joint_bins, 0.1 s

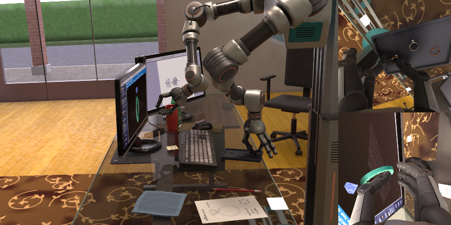R joints 85 10 -145 93 -164 69 143, 624 -204 168, 83 -14 -55, -54 9 -84, 13, tips 0 -17 145, 23 14 147, 0 14 147, -23 14 147. L joints 58 6 -130 99 -135 60 82, 211 49 27, 0 0 -100, 82 -58 0, 3, tips 0 11 144, 23 -87 141, 0 -9 145, -23 -87 141. Torso joints 892. Base. Camera 510 1698 666, 4 -96 -26, -100 -3 -4

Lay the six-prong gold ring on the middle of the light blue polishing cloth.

128 128 128 128 128 128 128 26 128 128 128 128 128 128 128 128 128 128 128 128 132 130 130 135 129 131 129 0 128 128 128 128 128 128 128 128 128 128 128 128 128 128 128 128
